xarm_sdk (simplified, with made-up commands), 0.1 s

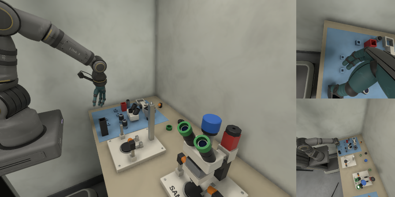R 357 91 940, -40 -26 -88, 52 73 -45, 49, tips 12 9 104, 18 70 105, 4 70 105. Base. Camera 304 -610 1284, 40 80 -44, 89 -45 -1
arm.set_servo_cartesian([357.2, 91.0, 939.8, -152.8, -9.1, 140.0])
arm.set_gripper_position(512)
arm.move_thumb(12.4, 8.8, 104.3)
arm.move_index(17.9, 69.9, 105.4)
arm.move_middle(3.7, 70.0, 105.3)
base.move(0.0, 0.0, 0.0)

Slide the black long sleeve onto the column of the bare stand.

arm.set_servo_cartesian([359.5, 73.5, 933.3, -156.0, -18.7, 147.8])
arm.set_gripper_position(511)
arm.move_thumb(12.5, 8.4, 104.3)
arm.move_index(17.9, 69.8, 105.4)
arm.move_middle(3.7, 70.2, 105.3)
base.move(-0.1, 0.2, 0.0)
